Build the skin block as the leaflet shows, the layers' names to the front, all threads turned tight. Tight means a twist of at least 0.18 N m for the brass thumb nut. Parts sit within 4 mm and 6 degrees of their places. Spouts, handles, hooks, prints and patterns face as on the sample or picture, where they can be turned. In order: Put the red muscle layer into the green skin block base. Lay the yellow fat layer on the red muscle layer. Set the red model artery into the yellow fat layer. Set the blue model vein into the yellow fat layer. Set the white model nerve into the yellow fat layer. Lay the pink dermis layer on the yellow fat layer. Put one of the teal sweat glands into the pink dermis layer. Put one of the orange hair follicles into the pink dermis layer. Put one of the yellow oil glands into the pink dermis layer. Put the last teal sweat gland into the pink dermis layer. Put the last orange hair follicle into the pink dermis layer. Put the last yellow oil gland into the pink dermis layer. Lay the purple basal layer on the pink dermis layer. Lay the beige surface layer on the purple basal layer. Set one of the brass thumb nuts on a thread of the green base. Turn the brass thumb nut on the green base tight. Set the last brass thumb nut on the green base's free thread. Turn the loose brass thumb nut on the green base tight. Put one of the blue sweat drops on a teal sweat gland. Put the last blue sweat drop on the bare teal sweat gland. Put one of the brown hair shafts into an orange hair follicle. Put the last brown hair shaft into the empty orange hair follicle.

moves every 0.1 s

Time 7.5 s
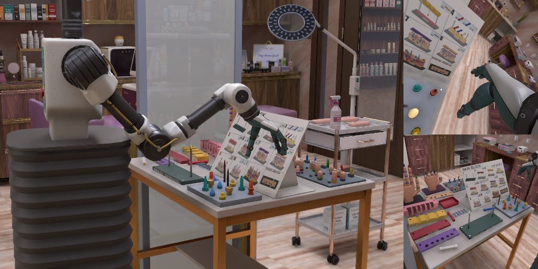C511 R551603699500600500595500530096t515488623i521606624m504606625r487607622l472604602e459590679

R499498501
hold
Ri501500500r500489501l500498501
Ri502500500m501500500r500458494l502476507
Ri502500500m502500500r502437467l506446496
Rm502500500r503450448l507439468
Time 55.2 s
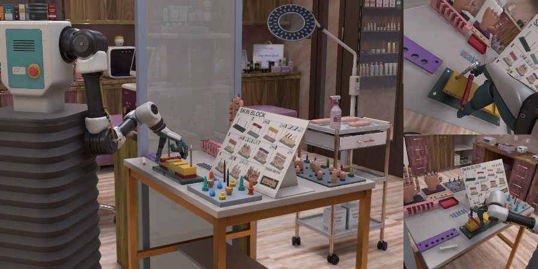C511 R468632803500600500590500544096t515488623i524605624m506605625r490541565l479539560e411598721

R499494500
R499483500
R502476500t500510501i500487501m500489500
R509477500500501500500t500511501i500486501m500487500
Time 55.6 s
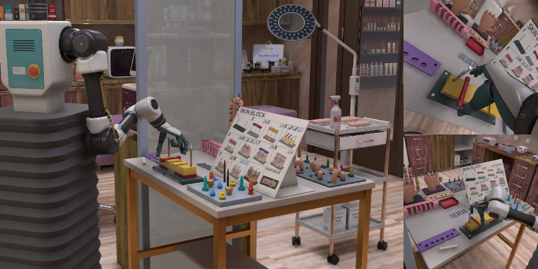C511 R469626803500600500590500544089t515494624i524597626m506599625r490540566l479539560e412598722

R521486499500502500500t500514501i500488500m500488500
R535496499500503500500t500512500i500490500m500488500
R547505497500503500500t500512500i500489500m500488500
R554509494500504500500t500512500i500489500m500488500
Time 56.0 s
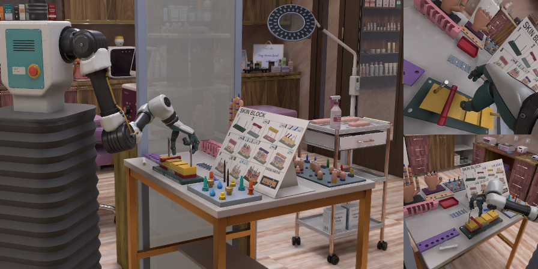C511 R481625802500600500591500541062t515507625i524584626m506585625r490540566l479539560e427595720

R554510488500505500500t500511500i500489500m500488500
R550510479500505500500t500510500i500488500m500488500
R544510467500505499500t500509500i500494500m500493500
R535510456500505499500t500508500i500495500m500495500
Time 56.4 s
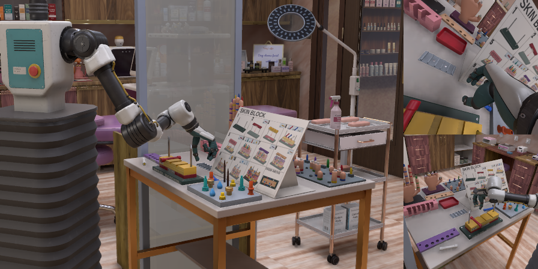C511 R504631792500600500594500534034t515521625i524571626m506571625r490540566l479539560e445587711

R526510449500505499500t500503500m500497500
R519509447500505500500m500499500
R514508452500504500500t500505499i500496499m500496499r500500499l500500499
R510506463500503500500t500502500i500499500m500499500r500500501l500500499
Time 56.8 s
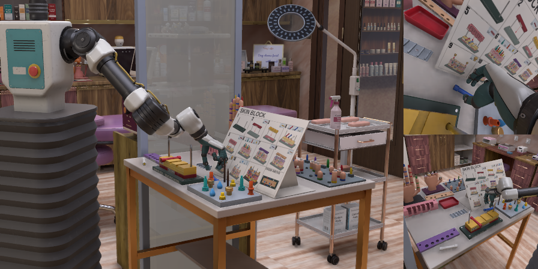C511 R511634773500600500596500528029t515524624i524568626m506568625r490540566l479539560e457571692

R506504476500502500500l500499500
R502500489r500500501l500500501
R500499497
hold
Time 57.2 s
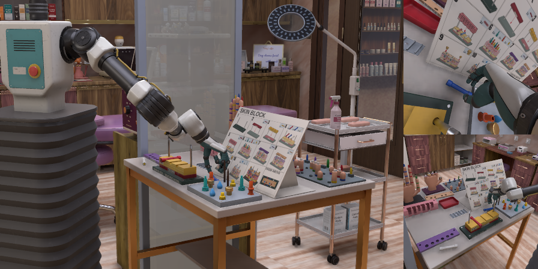C511 R512635767500600500596500527027t515526625i524568626m506568625r490540567l479539560e460563687

hold
R501509499
R503518498499499499500t500506500i500494500m500495500
R502522499
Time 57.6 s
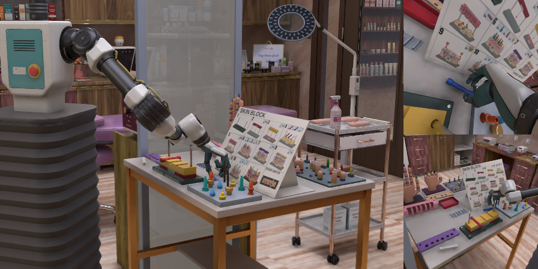C511 R513640766500600500596500528022t515528625i524565626m506565625r490540567l479539560e457567688

R500517501t500506500i500493500m500495500
R499509501t500505500i500493500m500495500
R499503501t500505500i500494500m500495500
R499499501t500505500i500493500m500495500
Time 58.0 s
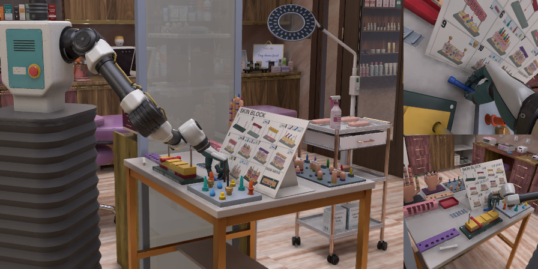C511 R514644766500600499596500528011t515533625i524559626m506560625r490540567l479539560e454573690

Rt500500499i500498499m500498500
Rt500506498i499496498m500499499r500500499l500500499
Rt501512496i499495497m500497498r500500497l501500497
Ri499495498
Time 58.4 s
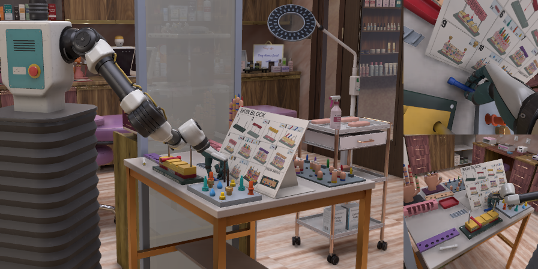C511 R513644766500600499596500528010t515533625i524557626m506559625r490540565l479539559e453573690

R500493501r500500497l501501497
R500482501t501510497i499494498r500500497l501500497
R499476502500498500500m500496498r500500497
R498476505500496500500r500500497l500500498
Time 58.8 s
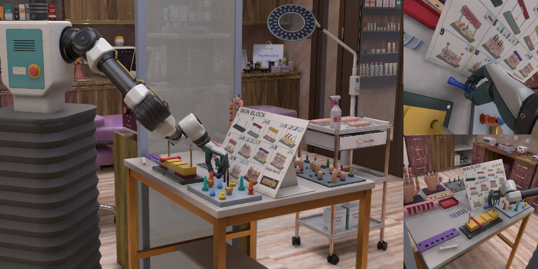C511 R513638766501600500596500529009t515534624i524557626m506559625r490540561l479539555e457567688

R497482510500492500500
R496488516500488500500t502510497r500501497l500500498
R496493520500484500500
R495494523500481500500r500501498l500501498
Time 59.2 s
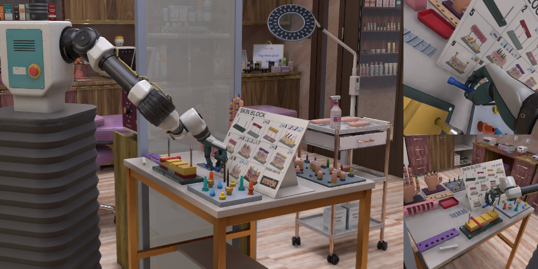C511 R512634773501600500589500546009t515534624i525557626m507559625r490540558l479539553e461563688

R495493524500480500500
R495493523500480500500r500501498
R495494523501480500500
R494494522500480500500r499501499l500501499
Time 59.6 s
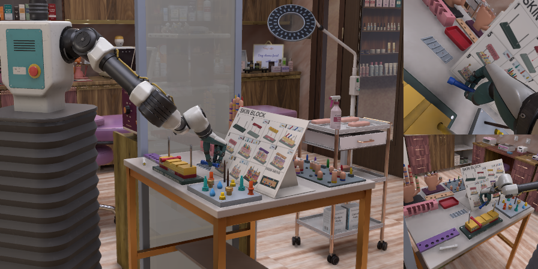C511 R511632782501600500573500569009t515534624i525557626m507559625r490541556l478541552e462565691

R493494521500481500500
R492493520500481500500
R491494517500480500500r500502499
R489493516500480500500
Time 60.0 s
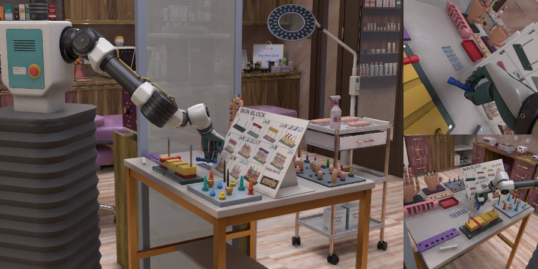C511 R508630789501600500551500586009t515534624i525557626m507559625r490543556l478542551e463566695

R487493513500480500500
R486493512500480500500
R485494510500480500500
R483494508501480500500
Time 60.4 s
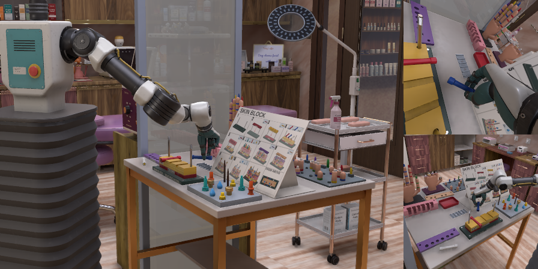C511 R502628794501600500526500596009t515534624i525557626m507559625r490543555l478542551e465564698

R481494506500480500500
R480493504500480500500
R479493503500480501500
R477494500500480501500
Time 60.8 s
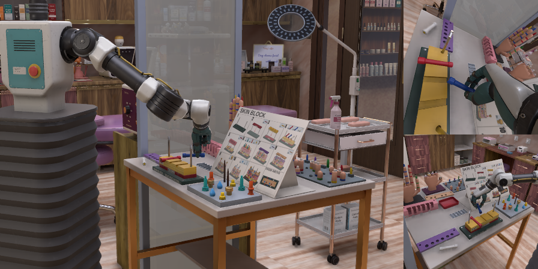C511 R495626795500600500499500600009t515534624i525557626m507559625r490543555l478542551e468561698

R476494499500480500500
R476494499500480500500
R476493499500480500500
R476493499500481500500t503510497
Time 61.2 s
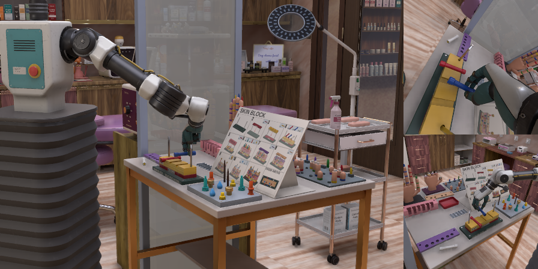C511 R485624795501600501471499596009t515534624i525557626m507559625r490543555l478542551e470558698

R477495499500482500500
R481497500500484501500
R485502500500488501500
R491510500500493500500
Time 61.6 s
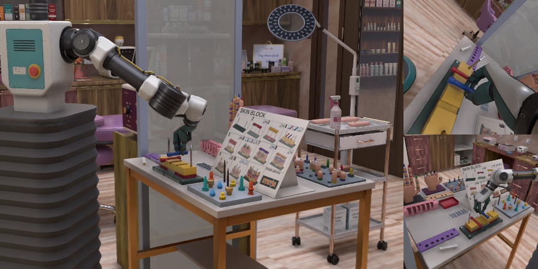C511 R478625794500600501453499588009t516534624i525558626m507559625r490543555l478542551e470559699

R495513500499497500500
R497508501
hold
hold
hold
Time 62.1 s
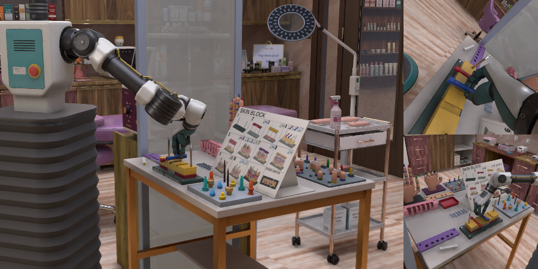C511 R478628794500600500452500588009t516534624i525558626m507559625r490543555l478542551e466564700

R500499500499501502500
R500499500498501504500
R500503500498501503500
R499507501499501502500t501507498i499495499m500497499
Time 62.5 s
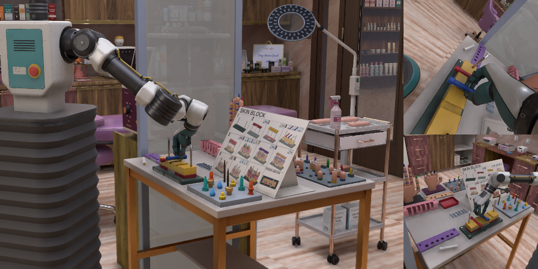C511 R478629794496600498453500588009t516534624i525558626m507559625r490543555l478542551e466565702

R499507501t500503500i499498500m500499500
R499503500t500499500i500501500m500501500
R499500500t500497500i500503500m500503500
Rt500495500i500505500m500505500
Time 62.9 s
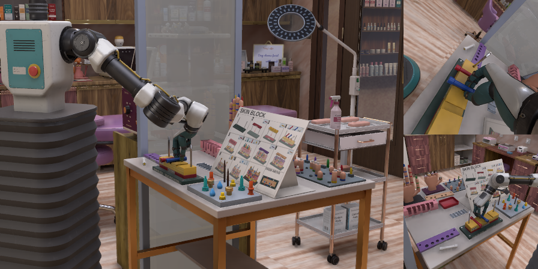C511 R478630794496600498453499588012t516532625i525559626m507560625r490543555l478542551e465567702

Rt500493500i500509499m500507500r500498504l500499504
Rt499493500i500509499m500505500l500499503
Rt499494500i499506499m500504500r500498507l501498506
Ri499500500r500499504l500500503
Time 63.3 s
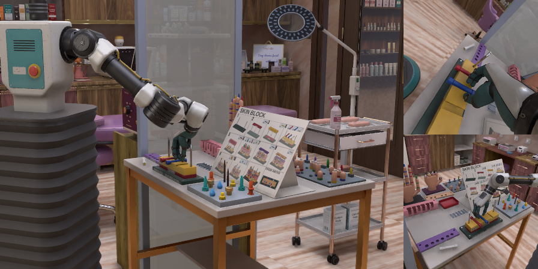C511 R478630794496600498453499588026t516527624i524568625m507567625r490541561l478540556e465567702

R499494500t499499500m500500501r500499506l501499505
R499484500t500505499i499500500m500499500r500499503
R495478501500502500500t500502501i500504501m500502501r500500502l501500501
R489480502500504499500t500485503i501518503m500517502l500500501
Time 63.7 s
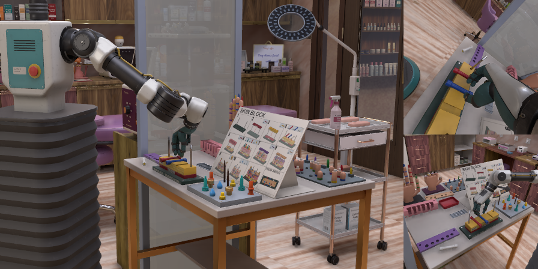C511 R478626794496600498454500589024t515529624i523568625m507567625r490540565l479539559e468563701

R477488503500508499500t500466501i501530501m500532502r500500501
R464495505500512499500t500463498i500531498m500532500
R453501507500515500500m500523498
R450503509500517499500i500509497
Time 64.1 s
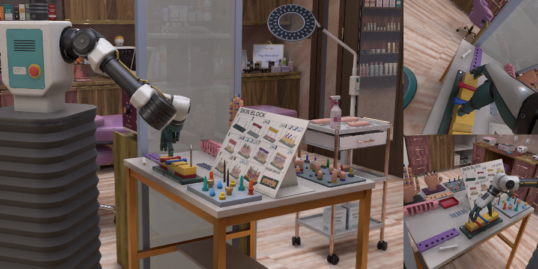C511 R465624796496600499468500595096t515491624i524603625m507602627r490540566l478539560e462568697

R454507509501517499500i500503499
R463516507501514499500
R474525504500509499500
R486528503499505499500
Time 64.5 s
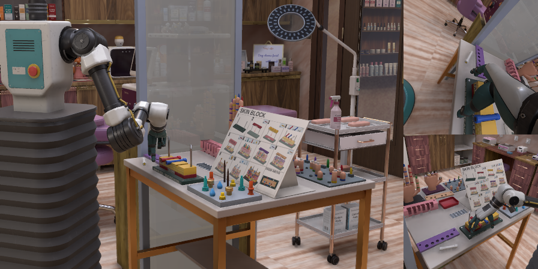C511 R449631799497600500487500599096t515488623i524606624m507606626r490540566l478539560e435588699

R495522502
R499512501
hold
hold
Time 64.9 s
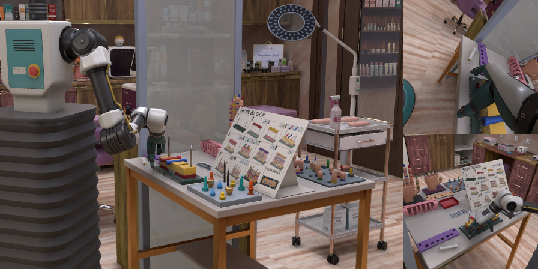C511 R449636799498600500488500599096t515488623i524606624m507606626r490540566l478539560e429591701

hold
hold
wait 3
B502500505
B506499518
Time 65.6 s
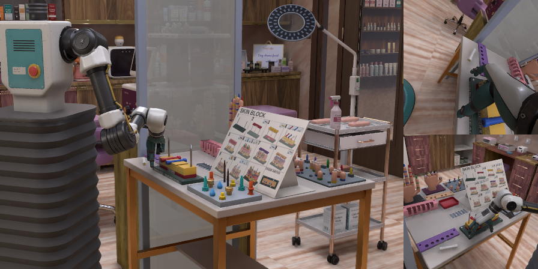C511 R449636799498600500488500599096t515488623i524606624m507606626r490540566l478539560e429591701

B513498535
B519497550
B524497562
B525497569
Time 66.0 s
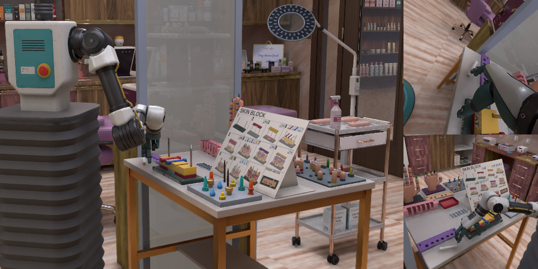C511 R441636820498600499472500596096t515488623i524606624m507606626r490540566l478539560e436591717

B526497571
B524497566
B521497556
B515498543
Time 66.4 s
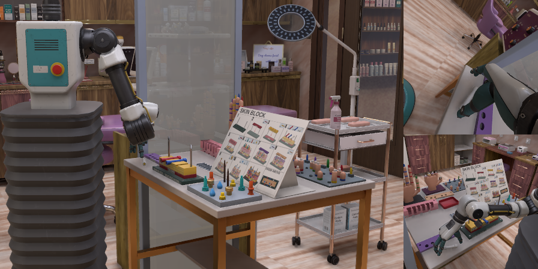C511 R428636843498600499455500590096t515488623i524606624m507606626r490540566l478539560e442591741

B509498525
hold
hold
hold
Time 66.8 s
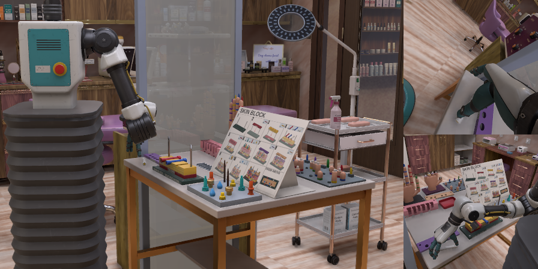C511 R426636845498600499453500588096t515488623i524606624m507606626r490540566l478539560e443591747

hold
hold
hold
hold
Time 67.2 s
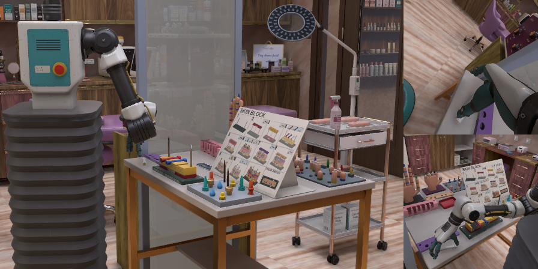C511 R426636846498600499453500588096t515488623i524606624m507606626r490540566l478539560e443591747

hold
hold
hold
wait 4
R502499499500504500500
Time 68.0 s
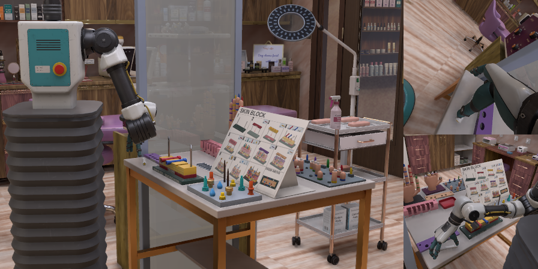C511 R426636846498600499453500588096t515488623i524606624m507606626r490540566l478539560e443591747

R506499498500508499500
R512499497500512499500
R515499497501515499500
R516499496501517499500
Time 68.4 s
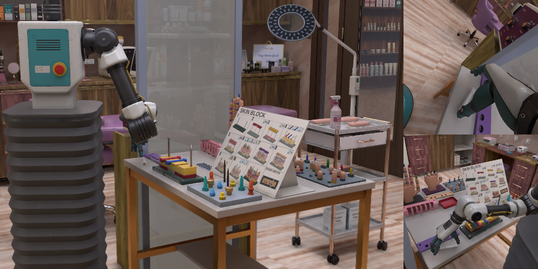C511 R430636845498600499464500593096t515488623i524606624m507606626r490540566l478539560e444590743

R515499496500517499500
R512499497500514499500
R508499498500510499500
R504499499500505499500
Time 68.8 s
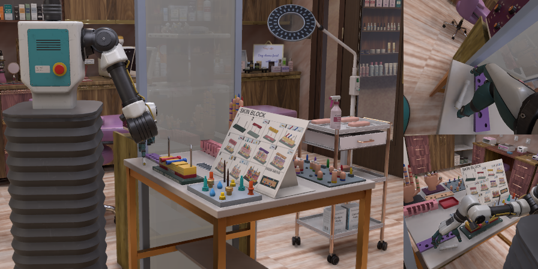C511 R436636843499600500486500599096t515488623i524606624m507606626r490540566l478539560e445589740

hold
R499499501
hold
hold
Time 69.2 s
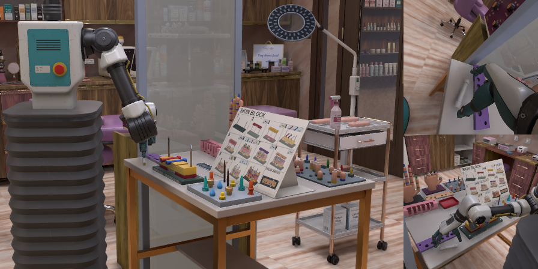C511 R436636843500600500487500599096t515488623i524606624m507606626r490540566l478539560e444589739

hold
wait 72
R500510500
R500520500t500510501i500495501m500494499
R500523500i500489501m500488499
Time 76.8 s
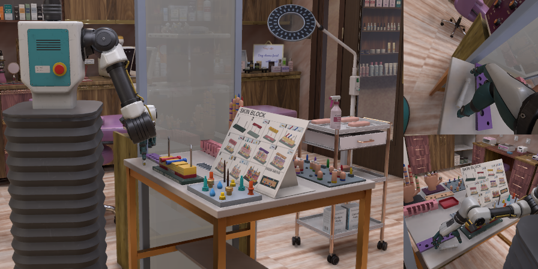C511 R437640843500600500487500599096t515490623i524604625m507605626r490540566l478539560e443590739

R499517501500501499500t500509501
R499509500t500505501i500501500m500500501l500500499
R499504499t500512502i499500501m500500501r500500498l501500498
Rt500513502i499497501m500498501r500500497l501500497
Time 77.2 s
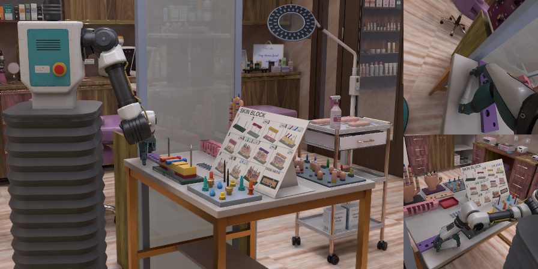C511 R437644843501600500488500599087t515498624i524600626m507600625r490540566l479539559e440591739

Rm500493500r500500497
Rt500511500i500496500m500492500r500500497l500500497
Rt501513501i500496500r500500497
Rt501515501r500500497l501501498
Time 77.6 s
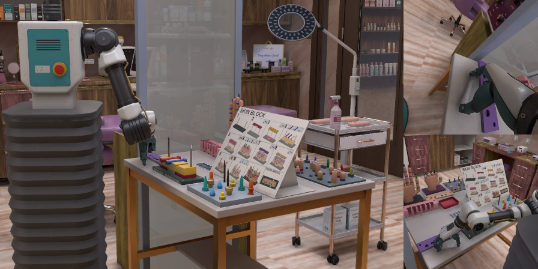C511 R437644843501600500488500599085t515498624i524597627m506599625r490540562l479539556e440591739

R499494500t501516501i499496500r500500497l501501498
R499484500
R500472498i499501499m501491500r500501497l500500498
R501464493500500498500t500513501m501488501l500500498
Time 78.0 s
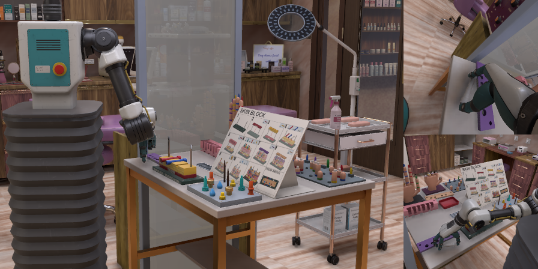C511 R437639842501600500488500599080t516501625i524591628m505601625r490540559l479540553e442590739

R504467481500502495500
R506477467501504492500
R509488454501505489500t499513500r499501499l500501499
R510492448501505488500
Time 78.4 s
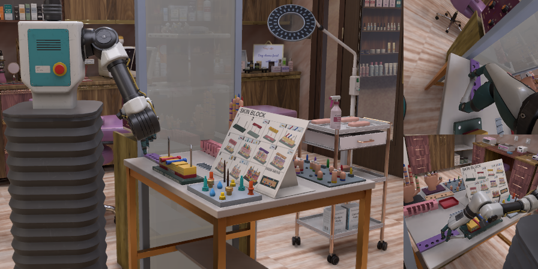C511 R440630831510599501492500600080t516501625i524592628m505601625r490541557l479540552e447583727

R512494446500507487500
R514494448500509487500m502488500r500502499l500501500
R517495452499512487500
R518495459499515488500
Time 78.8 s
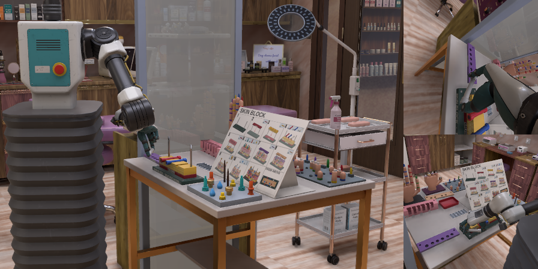C511 R446627809527596499504500600080t515501625i524592628m506601625r490543556l478542551e444572708

R520496468498517489500
R520496476498518490500
R521497483498518492500
R520497486498519493500
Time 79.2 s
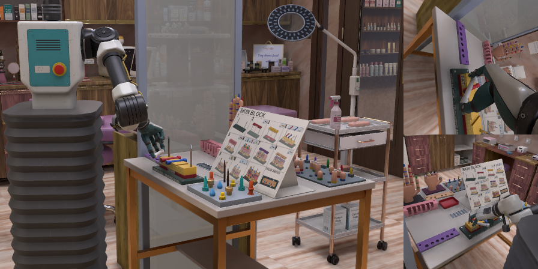C511 R455626798538592489528500596080t515501625i524592628m506601625r490543556l478542551e440568702

R521497488497519494500
R520497489497519494500t499513501i498505499
R520497490497519494500
R520497489496519495500
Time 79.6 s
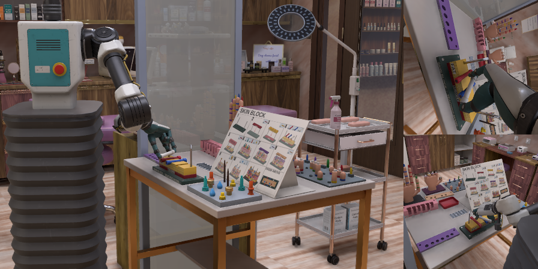C511 R464625792540588476552499585081t515502625i524594628m506601625r490543556l478542551e443570705

R521497489496519495500t498512501i498502499m502489501
R522497489496519495500
R521497489495519495500m502487500
R521497489495519496500
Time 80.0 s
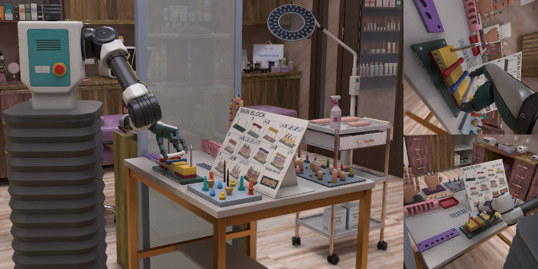C511 R473624786537584461573500569081t514502625i524593628m506601625r490543556l478542551e451570711

R519497490495518496500
R517498492495515497500
R512504494496511498500t501513501
R507512497498507498500
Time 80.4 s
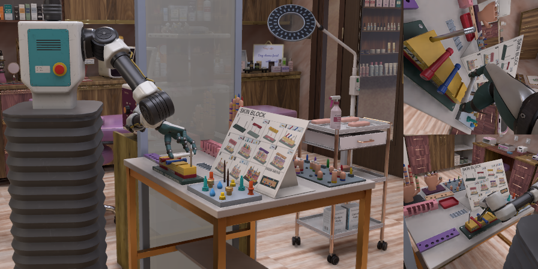C511 R480624782531580449586500552081t514501625i524592628m506601625r490543556l478542551e460568717

R502514498
hold
hold
hold
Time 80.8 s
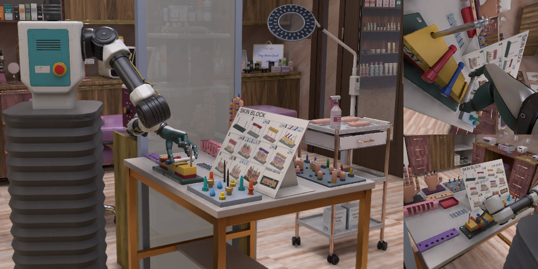C511 R481628781530580447587500549080t515501625i524592628m506601625r490543556l478542551e457571718

hold
R499499501
R498501501499499501500
R496505502498498502500
R495508503498497503500
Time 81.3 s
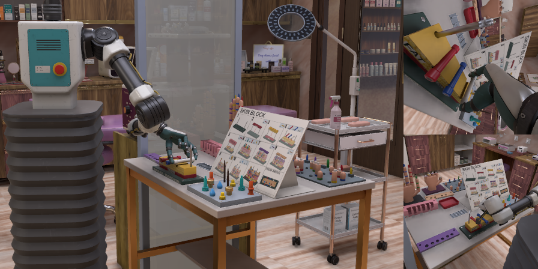C511 R480630782529579446586502551080t515501625i524592628m506601625r490543556l478542551e456571718

R496510503
R497508502t500507501i499502500m501494501
R498505501t499500500i500501500m500499500
R499502501t500498500i500502500m500502500
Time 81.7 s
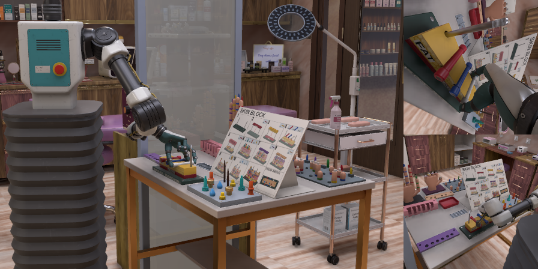C511 R479633782529579447586503552083t514500625i524593628m506602625r490543556l478542551e453574718

Rt500496500m500504500
Rt501496500m500504500
Rt501494499i500503499m500502500r500499501l500499501
Rt500494499i500508498r500499502l500500503
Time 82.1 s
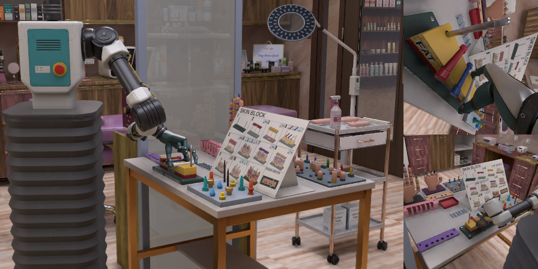C511 R480633782529579447586503552090t515494625i524593628m506606625r490542556l478541552e453574718

R498497501t500494499i500510498r500498506l500499504
R498488501i500510497r500499504l501497504
R499478502t500507501i500500499m501494500r500499507l501498506
R501473506501500501500t500513501i500489500m501488500
